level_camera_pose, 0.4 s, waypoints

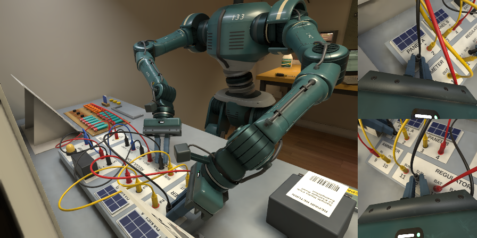R -75 338 507, -7 75 -65, -99 0 11, 12. L -34 339 318, -67 74 10, 15 1 99, 12. Base. Camera 397, -3 39 92, 100 7 0
R481585377493575435401500511012 L492585329433574510515501599012 B500500500

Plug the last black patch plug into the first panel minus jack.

R481590377493577436401500511000 L491591329435575510515501599000
